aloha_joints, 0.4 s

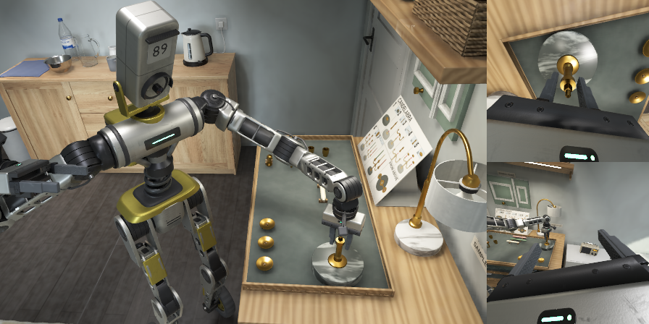R joints -40 54 95 135 -40 62 -41, 260 -298 521, 69 72 -7, 69 -63 36, 110. L joints 60 27 -42 59 50 -100 127, 570 283 131, 0 0 -100, -93 -36 0, 36. Torso joints 471. Base. Camera 992 -391 983, -64 50 -58, 64 76 -6
[1.042, 0.477, -0.738, 1.022, 0.873, -1.749, 2.213, 0.33, -0.696, 0.943, 1.661, 2.363, -0.694, 1.084, -0.714, 1.00, 0.471, 0.000, 0.000, 0.000]

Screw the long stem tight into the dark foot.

[1.068, 0.498, -0.806, 1.020, 0.932, -1.726, 1.767, 0.00, -0.696, 0.947, 1.663, 2.362, -0.694, 1.084, -0.711, 1.00, 0.470, 0.000, 0.000, 0.000]
